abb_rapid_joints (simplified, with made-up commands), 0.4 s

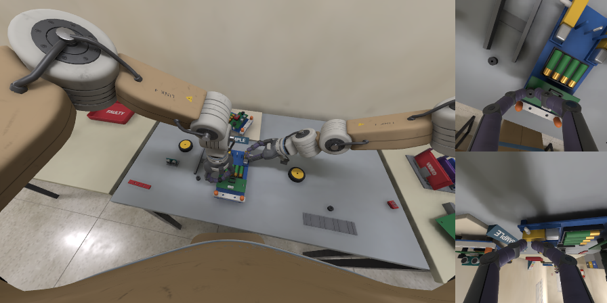R joints 85 33 -125 97 -6 -7 -6, 460 -87 853, 34 64 -69, -88 47 0, 6, tips 0 -15 146, 0 8 143. L joints 103 -11 -122 90 -55 11 -62, 338 26 861, 0 0 -100, 30 -96 0, 10, tips 0 13 145, 0 -14 146. Torso joints 515. Base. Head 0 54. Camera 93 -2 1375, 58 0 -81, 0 -100 0
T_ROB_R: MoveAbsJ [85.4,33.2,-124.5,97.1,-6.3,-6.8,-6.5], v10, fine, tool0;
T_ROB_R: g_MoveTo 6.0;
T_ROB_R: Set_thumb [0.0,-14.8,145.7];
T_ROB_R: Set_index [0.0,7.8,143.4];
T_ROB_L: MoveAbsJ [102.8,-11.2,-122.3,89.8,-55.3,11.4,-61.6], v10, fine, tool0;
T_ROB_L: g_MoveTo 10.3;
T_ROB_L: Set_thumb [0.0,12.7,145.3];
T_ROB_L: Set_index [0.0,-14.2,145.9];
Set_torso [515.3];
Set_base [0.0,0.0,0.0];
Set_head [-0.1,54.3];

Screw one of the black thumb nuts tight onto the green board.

T_ROB_R: MoveAbsJ [85.2,32.9,-124.6,96.8,-6.6,-6.7,-6.2], v10, fine, tool0;
T_ROB_R: g_MoveTo 22.5;
T_ROB_R: Set_thumb [0.0,-16.1,146.8];
T_ROB_R: Set_index [0.0,22.6,149.4];
T_ROB_L: MoveAbsJ [103.0,-11.1,-122.1,90.4,-55.3,10.9,-114.4], v10, fine, tool0;
T_ROB_L: g_MoveTo 0.0;
T_ROB_L: Set_thumb [0.0,-1.7,138.1];
T_ROB_L: Set_index [0.0,8.4,135.3];
Set_base [-0.1,-0.1,0.0];
Set_head [0.0,54.3];
